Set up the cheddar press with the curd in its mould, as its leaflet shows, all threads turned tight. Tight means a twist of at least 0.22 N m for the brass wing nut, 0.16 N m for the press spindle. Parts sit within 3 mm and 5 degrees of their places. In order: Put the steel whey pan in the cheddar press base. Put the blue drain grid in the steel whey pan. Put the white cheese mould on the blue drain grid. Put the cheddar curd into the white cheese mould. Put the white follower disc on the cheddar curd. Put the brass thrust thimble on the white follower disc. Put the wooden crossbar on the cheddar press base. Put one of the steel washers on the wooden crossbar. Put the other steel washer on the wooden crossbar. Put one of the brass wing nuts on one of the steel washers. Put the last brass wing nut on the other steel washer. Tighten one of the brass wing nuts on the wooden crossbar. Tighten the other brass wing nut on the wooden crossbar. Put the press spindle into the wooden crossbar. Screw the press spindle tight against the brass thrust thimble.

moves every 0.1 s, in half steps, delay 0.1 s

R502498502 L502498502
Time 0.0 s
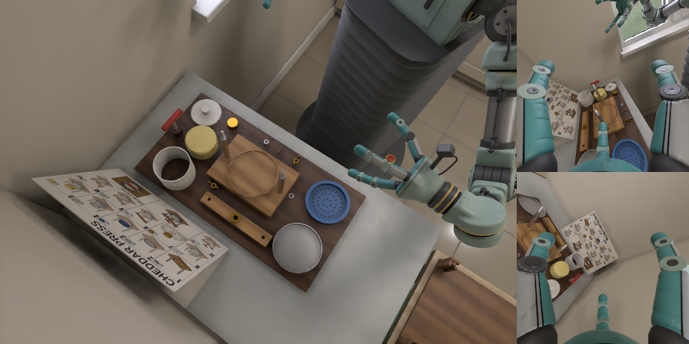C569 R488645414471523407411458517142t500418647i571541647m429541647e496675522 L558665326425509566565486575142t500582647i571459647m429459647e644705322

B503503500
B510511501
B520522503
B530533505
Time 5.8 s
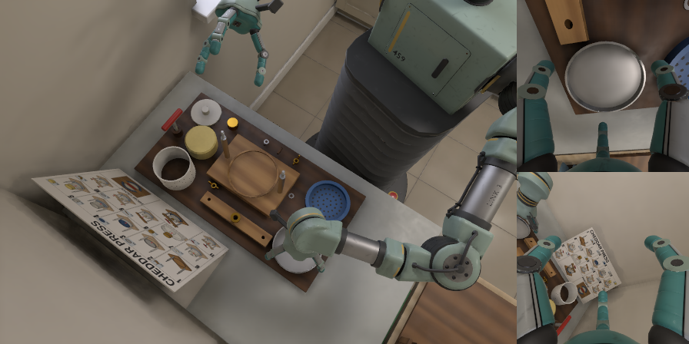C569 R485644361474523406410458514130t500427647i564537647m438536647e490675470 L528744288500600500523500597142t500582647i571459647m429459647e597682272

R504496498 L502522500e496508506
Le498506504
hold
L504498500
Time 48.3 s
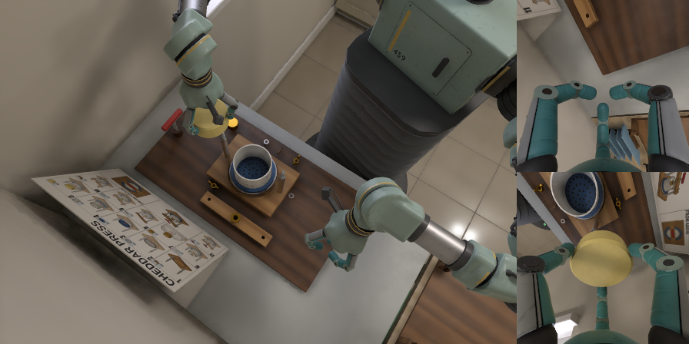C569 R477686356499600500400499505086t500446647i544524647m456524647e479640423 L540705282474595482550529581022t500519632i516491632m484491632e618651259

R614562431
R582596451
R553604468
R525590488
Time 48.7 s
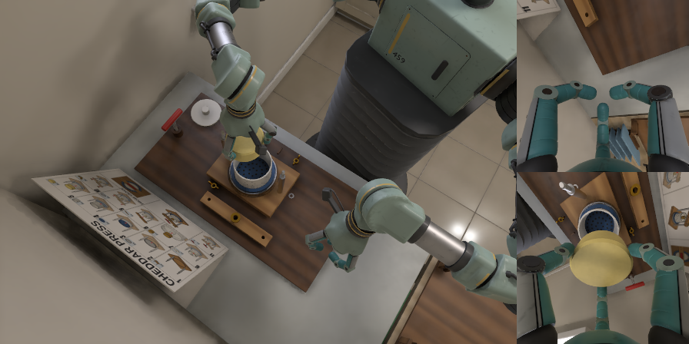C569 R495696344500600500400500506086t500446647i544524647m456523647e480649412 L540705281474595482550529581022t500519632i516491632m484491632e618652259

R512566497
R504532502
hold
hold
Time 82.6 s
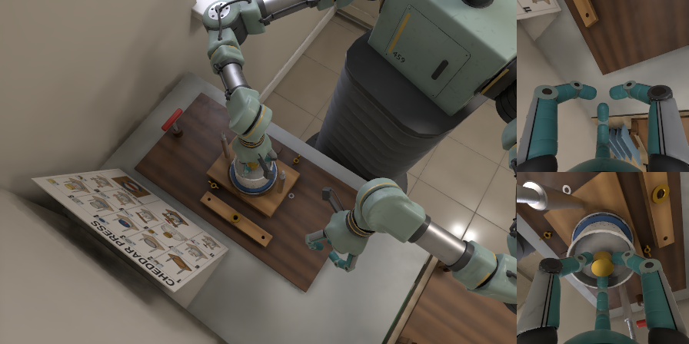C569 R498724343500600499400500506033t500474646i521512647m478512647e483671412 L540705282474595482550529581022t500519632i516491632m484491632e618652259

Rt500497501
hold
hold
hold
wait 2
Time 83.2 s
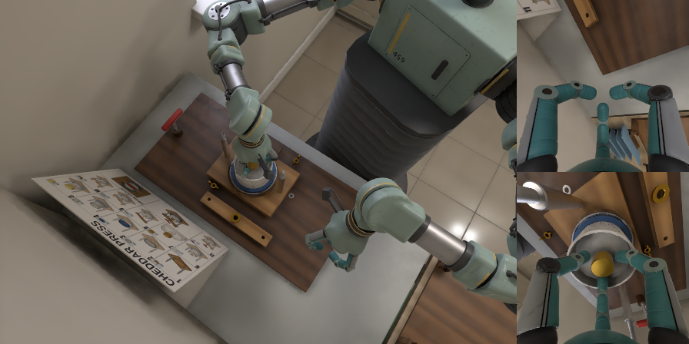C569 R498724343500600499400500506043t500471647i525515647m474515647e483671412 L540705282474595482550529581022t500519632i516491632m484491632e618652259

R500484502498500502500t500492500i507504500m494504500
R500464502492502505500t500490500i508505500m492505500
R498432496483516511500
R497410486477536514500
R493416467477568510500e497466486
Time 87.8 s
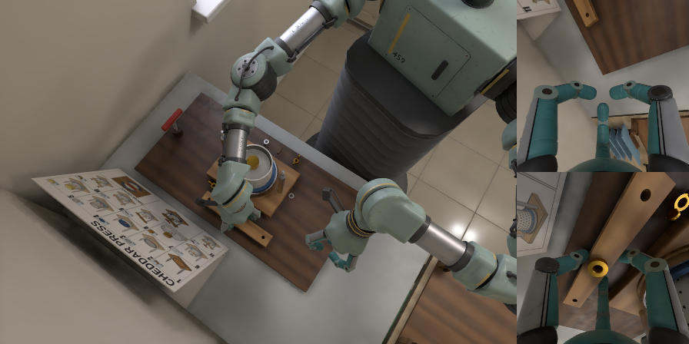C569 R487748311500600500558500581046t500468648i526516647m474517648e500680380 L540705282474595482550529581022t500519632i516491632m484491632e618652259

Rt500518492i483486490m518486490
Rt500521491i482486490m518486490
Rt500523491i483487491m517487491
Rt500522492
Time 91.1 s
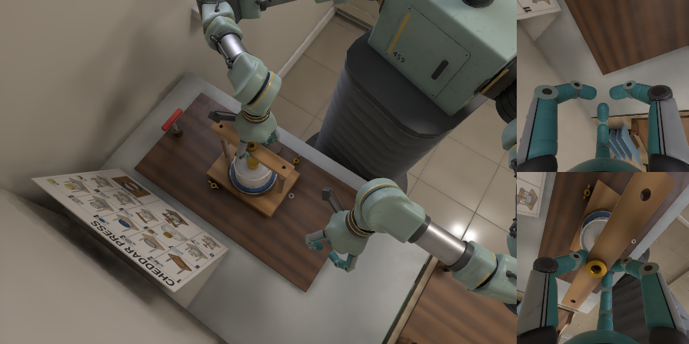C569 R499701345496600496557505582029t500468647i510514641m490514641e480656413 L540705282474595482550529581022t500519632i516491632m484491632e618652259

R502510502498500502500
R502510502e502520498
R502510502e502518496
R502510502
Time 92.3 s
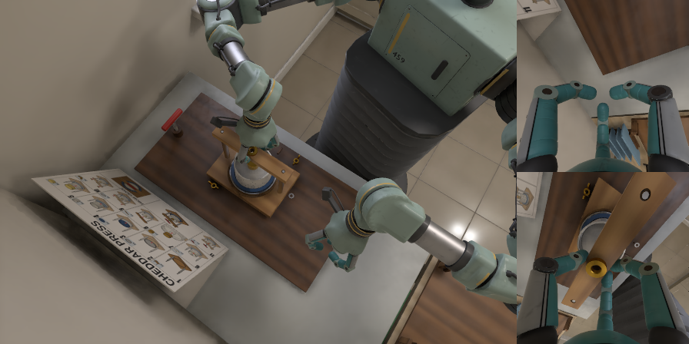C569 R499708345495600495557507582028t500468647i510514641m490514641e481662413 L540705282474595482550529581022t500519632i516491632m484491632e618652259

R502508502i495485494m504486495
R502510502
R502510502
R502510502
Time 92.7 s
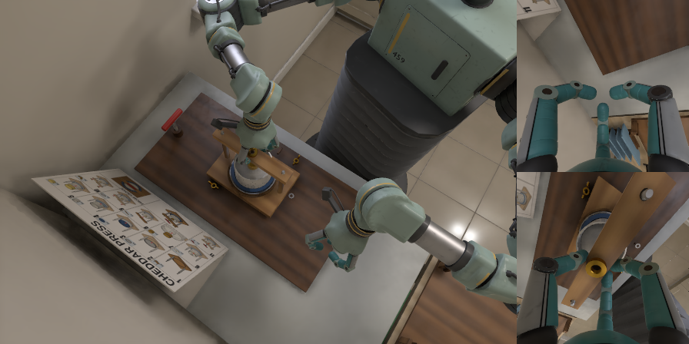C569 R499710344495600495557507582028t500468647i510514641m490514641e481664414 L540705282474595482550529581022t500519632i516491632m484491632e618652259

R502508502
R502506502
hold
hold
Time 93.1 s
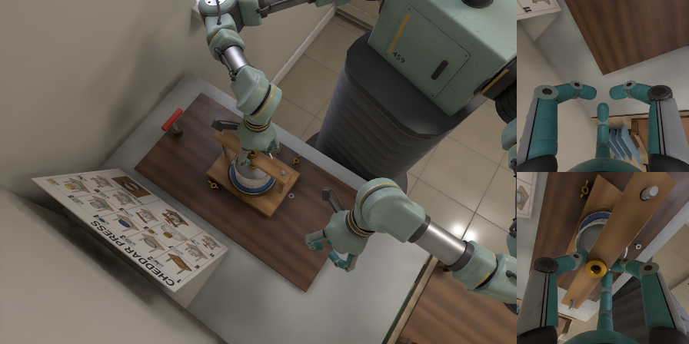C569 R499712345496600495557507582028t500468647i510514641m490514641e481665414 L540705282474595482550529581022t500519632i516491632m484491632e618652259

Rt500518494i494493496m505493497
Rt500506498i499496499m501496499
Rt500499500i501500500m499500500
Rt500498500i502501500m498501500
Rt500497500i503501500m497501500
Rt500496500i504502501m496502501
Rt500492500i518506504m483506504
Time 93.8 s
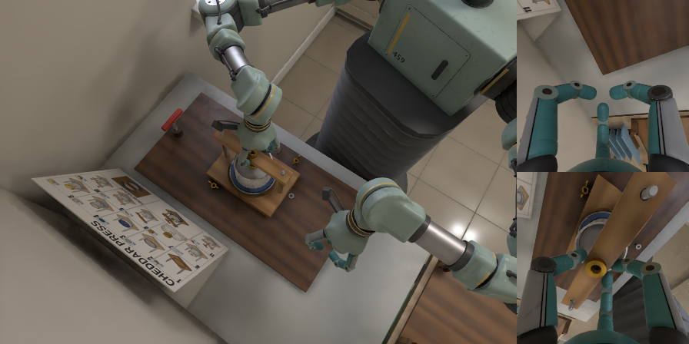C569 R499712345495600495557507582035t500464647i512516642m487516641e481665414 L540705282474595482550529581022t500519632i516491632m484491632e618652259

Rt500495500i519504504m482504504
Rt500499500i516503504m484503504
Ri509501502m491501502
Rm495500501
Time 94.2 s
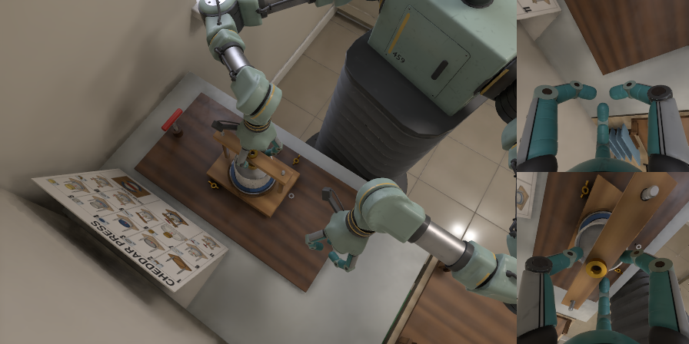C569 R499712344495600495557507582059t500459647i530520646m470519646e481665414 L540705282474595482550529581022t500519632i516491632m484491632e618652259

Ri503500500
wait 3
Rm499500500
Rt500494502i506503502m494503502
Rt500484503i517510504m482510504
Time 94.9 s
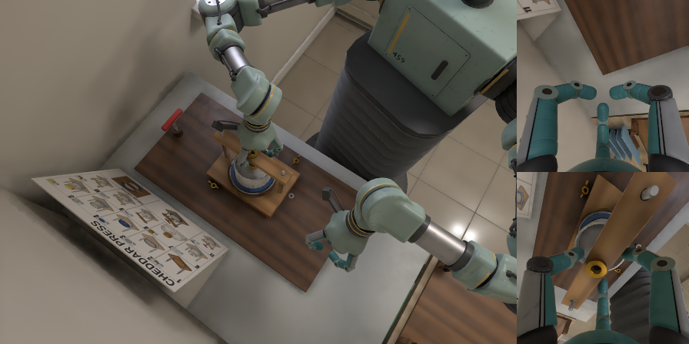C569 R499712344495600495557507582062t500460647i534520646m467519646e481665414 L540705282474595482550529581022t500519632i516491632m484491632e618652259

Rt500469502i529517502m471517502
Rt500467499i531518498m469518498
Rt500474497i522513496m478513496
Rt500486497
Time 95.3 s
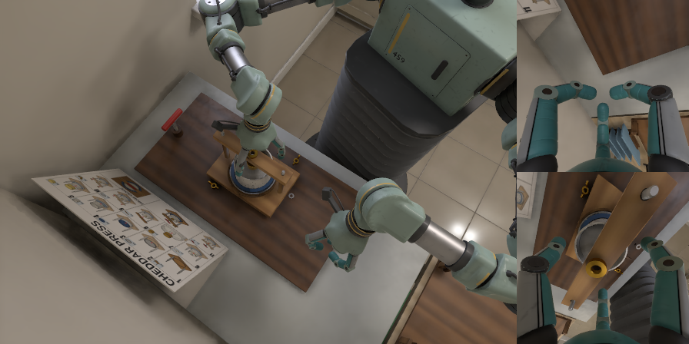C569 R499712344495600495557507582130t500427649i564537649m437537649e481665414 L540705282474595482550529581022t500519632i516491632m484491632e618652259

Rt500494498
hold
Ri501500500
R502492502t500509500i494496500m506497500 L501500506500498500500t500507500i506496500m494496500
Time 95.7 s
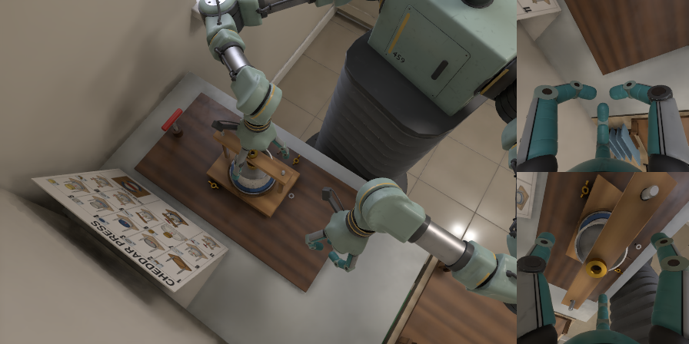C569 R499712344495600495557507582142t500418647i570541646m430541647e481665414 L540705282474595482550529581022t500519632i516491632m484491632e618652259

R502478502498500502500t500513500i489493500m511494500 L501506516502496500500t500514502i513492503m487492503
R502452502496500504500t500512500m510494500 L501518536506490501500t500516507i520489513m480488513
R502416504492500505500t500508500i491495500m509494500 L501536564512480503500t500524514i522487514m478487514
R501380508489502507500t500506500i490494500m510494500 L500552592516472503500t500528512i523487510m477487510
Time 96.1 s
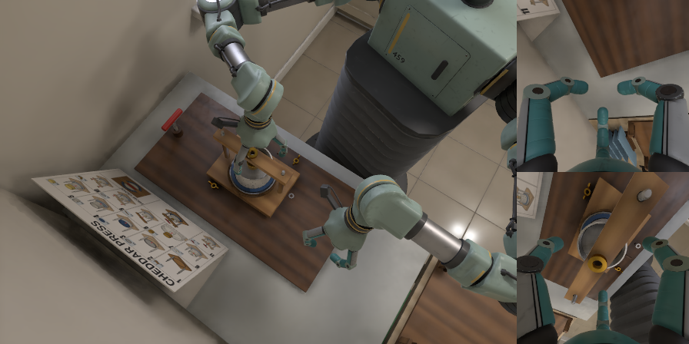C569 R499707344494600493557509582122t500431647i560535647m440535647e481663414 L540707285474595483547528584054t500534637i531482640m469482640e616653259

R499354516487506509500i490494500m510494500 L500566616518464504500t500528506i523487503m477487503
R491344531487512509500t500505500i490494500m510495500 L499574628520460504500t500518501
R479348556487524509500t500507500i490494500m510494500e496414548 L499578632522458504500i510494500
R467368585490536505500t500508500i490494500m510494500e498424576 L499576630522460502500t500504500m496498500e428578548
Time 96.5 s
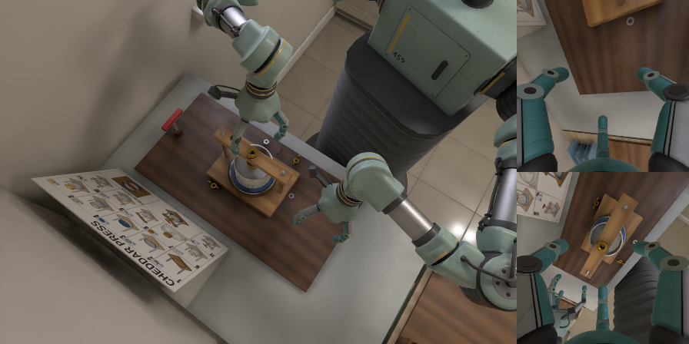C569 R498682347488598486560518578101t500437647i549528647m451528647e479648417 L540720305475596488527519594112t500564647i556468647m444468647e607663263

R456398615492550503500t500508500i490494499m510494499e499436608 L499572624522462498500e428556548
R446430634494560499500t500508499i490494494m510494494e505452631 L500570616521464494500e429542550
R441462648494568497500t500509499i489494490m511494490 L499566604519466488500e431536552
R439486653496570496500t500509499i489494487m511494487 L499560586516472479500e441540551
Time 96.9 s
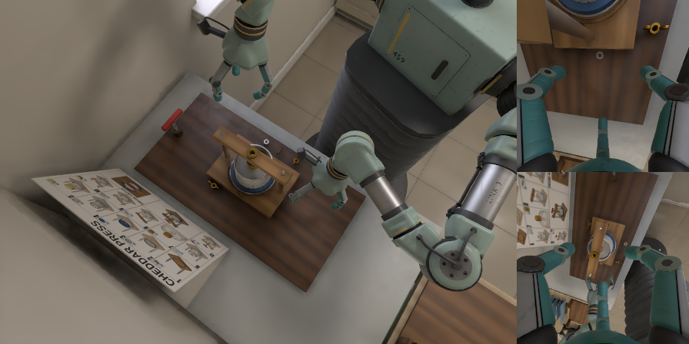C569 R489665367482597485580523555074t500447647i536520644m464521644e479636434 L540733327479598495504506600118t500567647i558466647m442467647e594674271

R439506651496570498500t500512495i490494491m510494491e527508649 L497548554515482467500
R441528646496568498500t500512492i497498495m503498495 L498534524513490463500
R448560634496562500500t500512489i497498498m503498498 L499520506511498467500
R458592615496554504500t500512491i497499500m503499500 L502510500506500478500
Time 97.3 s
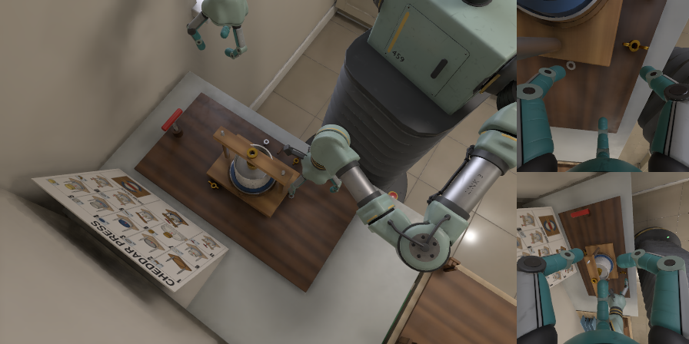C569 R478667394479597490596523516049t500462640i526515633m474515633e484636461 L539742336498600502493498600118t500567647i558466647m442467647e584680279

R468622588497540506500t500509495i499500500m501500500 L502504500503500488500
R479638558497528508500t500502502i496498498m504498498 L502500498500500496500
R491640531497514506500t500494503i499499500m501499500
R499624512497506506500t500499498
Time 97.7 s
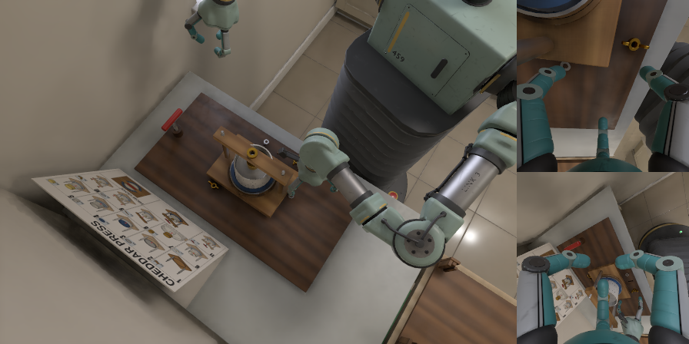C569 R472689409474596494596526492040t500470636i523514632m477514632e491648480 L540743337506600504493496600118t500567647i558466647m442467647e582680281

R504590502t500502496
R504556498t500505496
R504524498500500502500t500503499
Rt500503500
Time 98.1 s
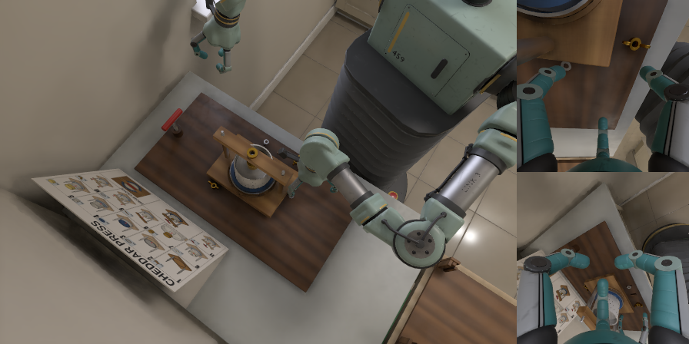C569 R472706410472596493596527490039t500472632i523513633m477513633e494655484 L540743336506600504493496600118t500567647i558466647m442467647e582680281

hold
Rt500501500
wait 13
R504498498
R504498496 L504498498
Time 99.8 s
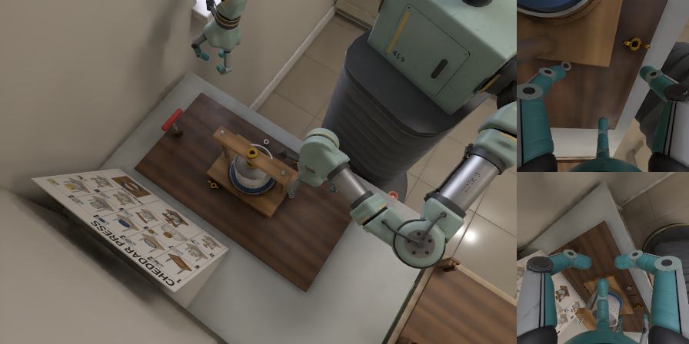C569 R472706410472596493596528490038t500473632i523513633m477513633e494655484 L540743336506600504493496600118t500567647i558466647m442467647e582680281

hold
hold
hold
L502510500
L502520500
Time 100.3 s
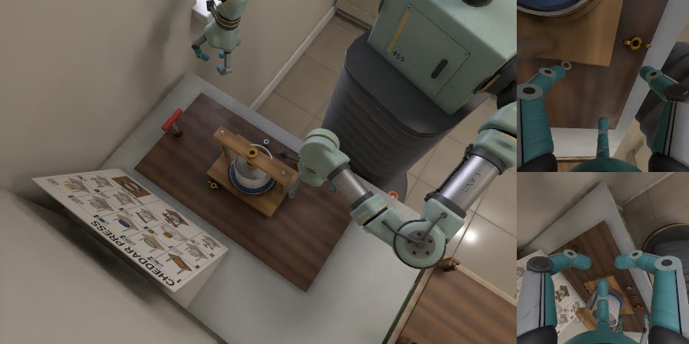C569 R472706410472596493596528490038t500473632i523513633m477513633e494655484 L540743336506600504493496600118t500567647i558466647m442467647e583680281

L502528500
L502524498
L504516498
hold
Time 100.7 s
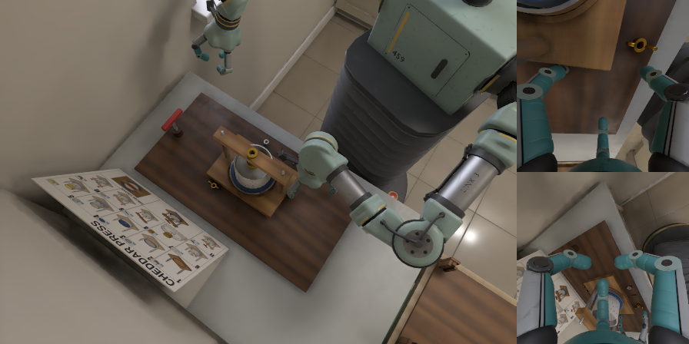C569 R472706410472596493596528490038t500473632i523513633m477513633e494655484 L540747336506600504493496600118t500567647i558466647m442467647e583682282

hold
L504500500
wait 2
L506500497
L511500491i499500500
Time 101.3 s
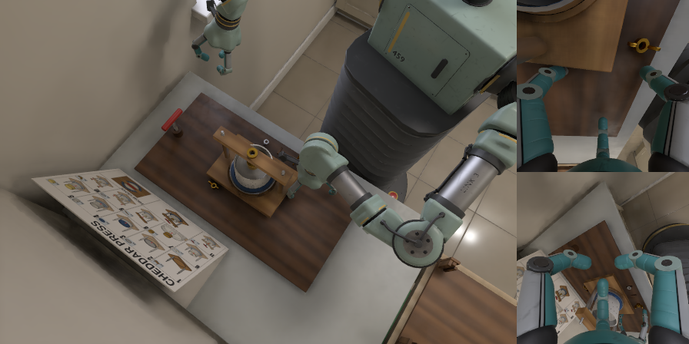C569 R472706410472596493596528490038t500473632i523513633m477513633e494655484 L540748336505600504493497600118t500567647i558466647m442467647e583683282

L517500483
L522498478
L524498476
L524498474
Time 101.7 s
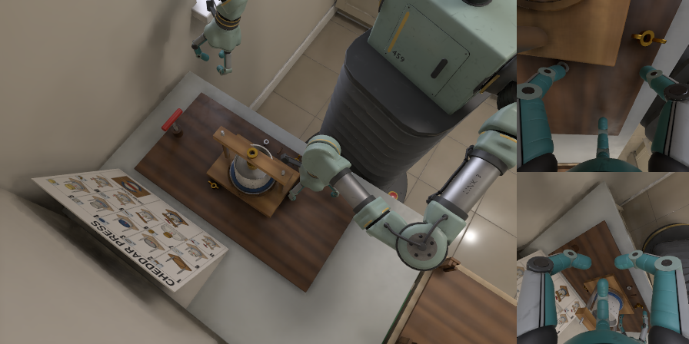C569 R472706410472596493596528490038t500473632i523513633m477513633e494655484 L541748334505600504494497600118t500567647i559467646m442467647e586682280

L522498476
L522498476
L518498479
L515498485
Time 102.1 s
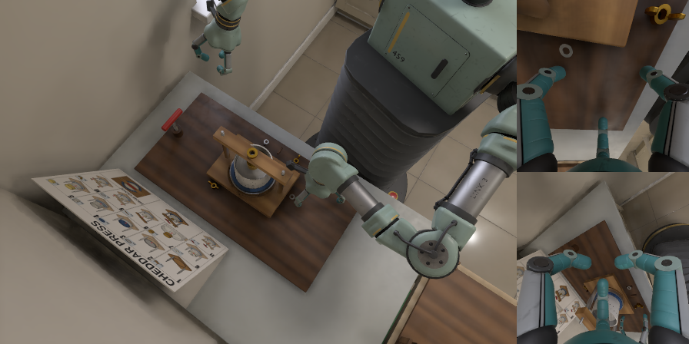C569 R472706410472596493596528490038t500473632i523513633m477513633e494655484 L545748329506600504493496600118t500567647i558466647m442467647e590682276

hold
L506496497
L504490498
L504484498
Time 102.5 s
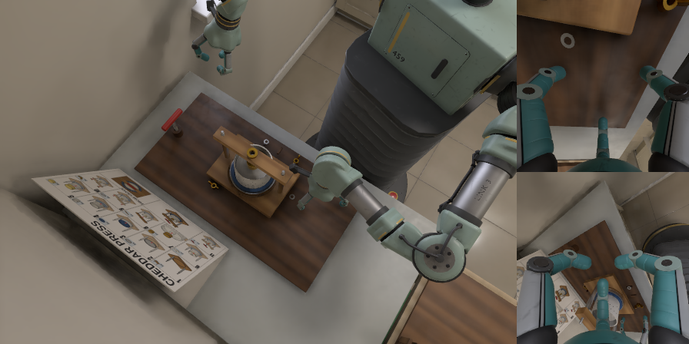C569 R472706410472596493596528490038t500473632i523513633m477513633e494655484 L547748328506600504493496600118t500567647i558466647m442467647e592681275

L502476500
L502472500
L502478500
hold
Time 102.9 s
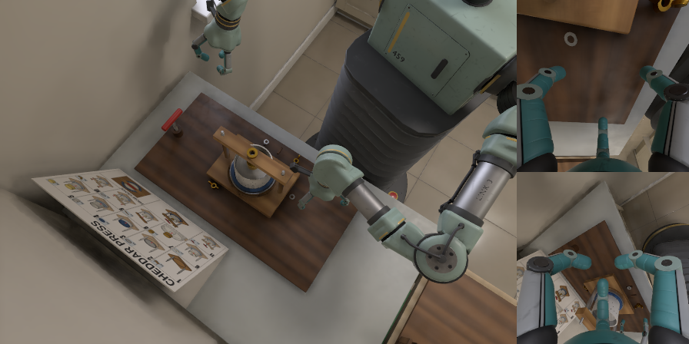C569 R472706410472596493596528490038t500473632i523513633m477513633e494655484 L547745327506600504493497600118t500567647i558466647m442467647e592679274

hold
hold
Rt500504500i496498500m504498500 L502494498500510500500t500505500i504498500m497498500
Rt500507500i493496500m507496500 L502492498500522502500t500513500i511494500m489494500
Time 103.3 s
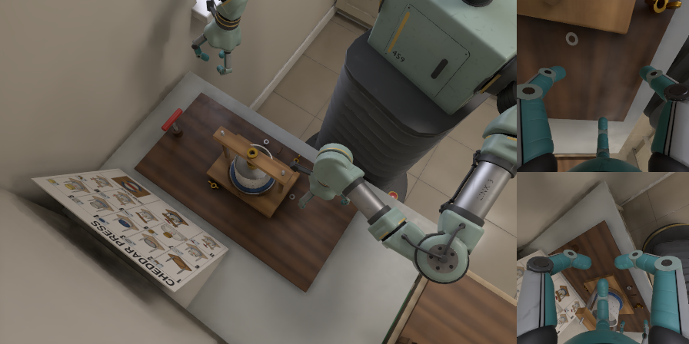C569 R472706410472596493596528490037t500473632i523513633m477513633e494655484 L547744327506600504493496600118t500567647i558466647m442467647e591678274

Rt500503499i495497498m505497498 L502486496500542502500t500513500i513493500m488493500
Rt500501500i498499500m502499500 L504484496500560504500e492472495
Rt500502500i496498500m504498500 L503482494500574504500t500504500e490466495
L504490494500576504500e490468497
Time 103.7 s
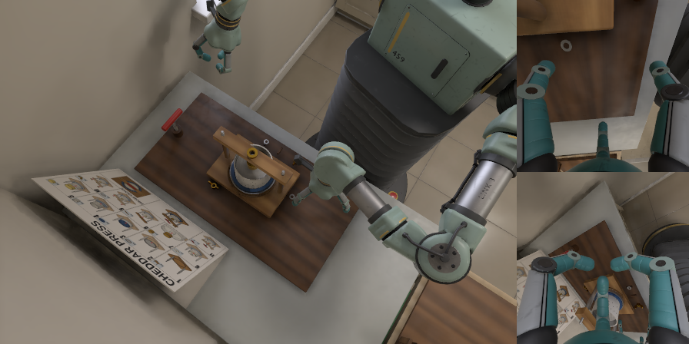C569 R472706410472596493596528490026t500478632i518510632m482510632e494655484 L547742327505600502521497598142t500581647i571459646m429459647e590675273

Rt500504500 L503500494500558502500e492480499
Rt500500499i499499499m501499499 L504512496500534500500
Rt500505498i493496496m507496496 L502512498500514500500
Rt500502500i499500500m501500500
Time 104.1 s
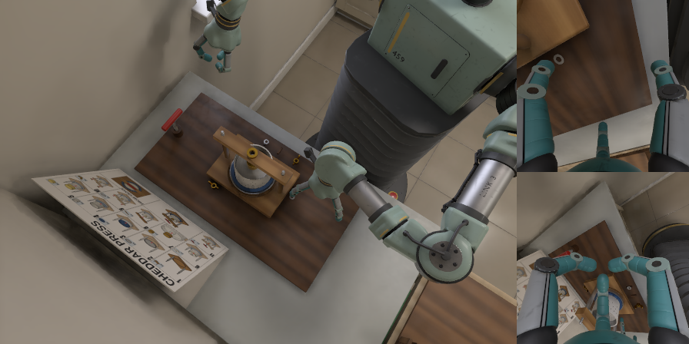C569 R472706410472596493596528490019t500481632i515508632m485508632e494655484 L547742326505600500551497586142t500582647i571459646m429459647e589671273

Rt500502499i496498498m504498498 L502500500
Rt500500501i503502502m497501502
Rt500500501
hold
Rm499501501
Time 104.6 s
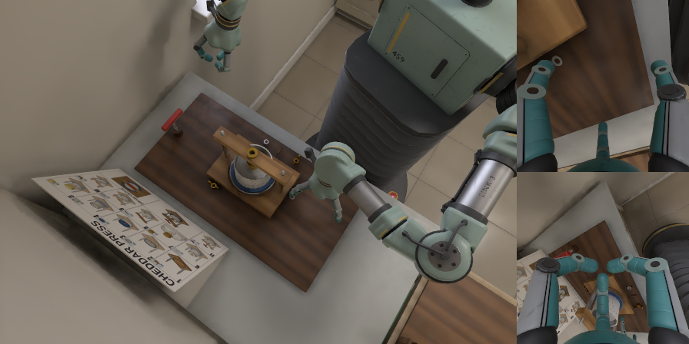C569 R472706410472596493596528490016t500483632i514508632m486507632e494655484 L547743326505600500552497585142t500582647i571459646m429459647e589671273

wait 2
L502510500
L502522500498500502500
L502530500
L502526500
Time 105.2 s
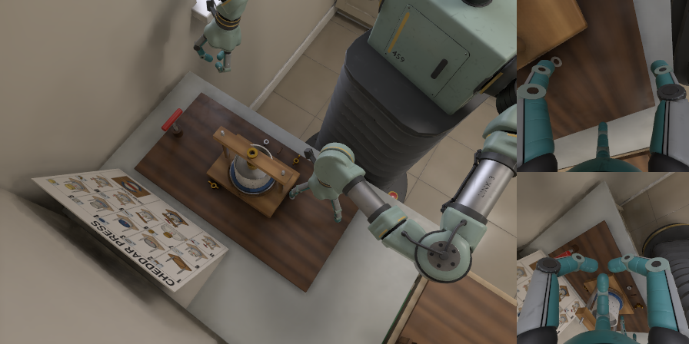C569 R472706410472596493596528490017t500483632i514509632m486508633e494655484 L547745326504600500552498585142t500582647i571459646m429459647e589673273

L502516500
hold
L502500500
hold
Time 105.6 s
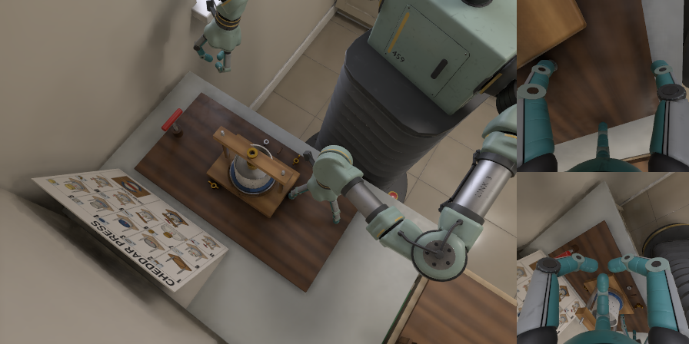C569 R472706410472596493596528490017t500483632i514509632m486508633e494655484 L547749326504600499552498585142t500582647i571459646m429459647e589675274

hold
L504500498
hold
L504502500
L502500500i499500500
hold
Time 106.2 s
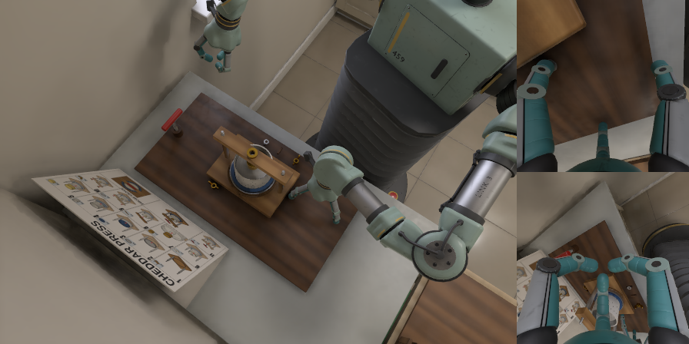C569 R472706410472596493596528490017t500483632i514509632m486508633e494655484 L547749326504600499552499585142t500582647i572459646m429459647e589675274

hold
L506500497
L510500495i499500501
L519500490
L523500486
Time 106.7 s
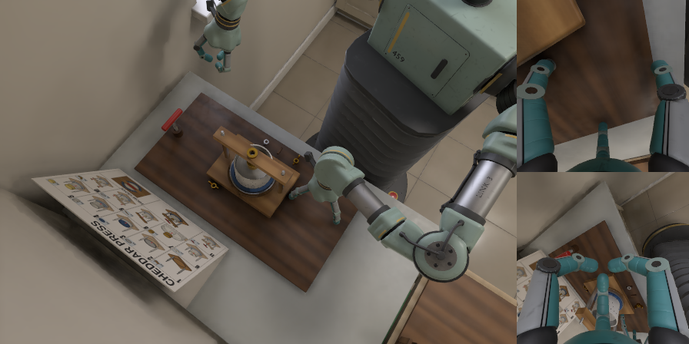C569 R472706410472596493596528490017t500483632i514509632m486508633e494655484 L548749325503600499552499585142t500582647i573458646m429459647e591675273

L526498482i497501501
L528498482
L528498482i496501502
L525500484i497501501
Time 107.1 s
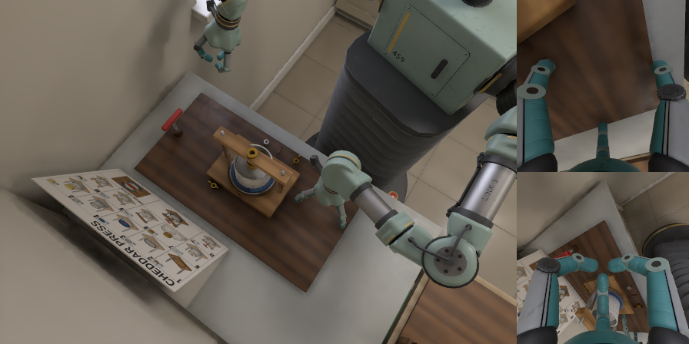C569 R472706410472596493596528490017t500483632i514509632m486508633e494655484 L551749322503600500552499585142t500582647i572459646m429459647e594674271

L521500486
L517500489
Li496502502
hold
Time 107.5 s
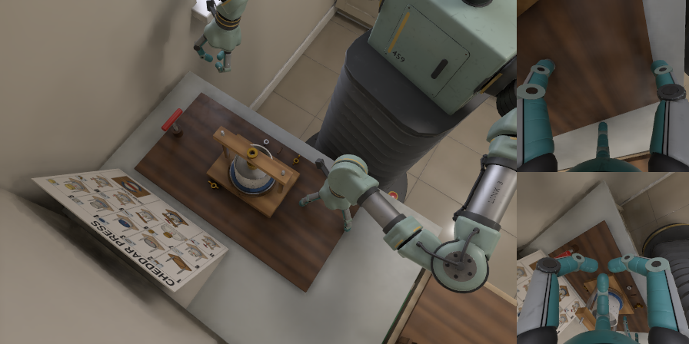C569 R472706410472596493596528490017t500483632i514509632m486508633e494655484 L554749320503600499552499585142t500582647i572458646m429459647e597674269

hold
hold
L504492500t500492500i491505501m507504500
L504484500t500488499i489506500m510506500
L504476500i490506500m510505500
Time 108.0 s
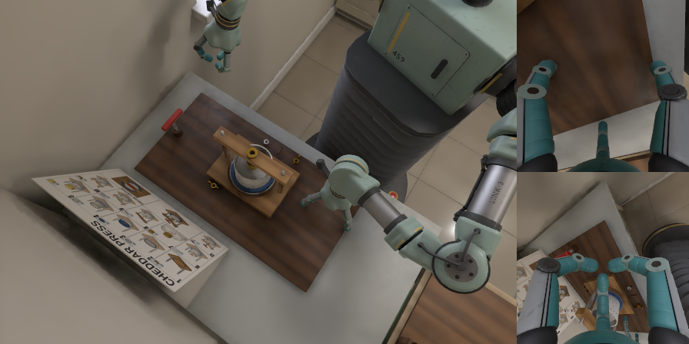C569 R472706410472596493596528490017t500483632i514509632m486508633e494655484 L555749320503600499552499585139t500578648i567461647m433462647e598674269

L500474500t500492499i492505499m509505499
L500480500t500494500i491505500m509505500
L496490500t500494501i490505500m510506500
L496496500t500494500i490506500m510506500
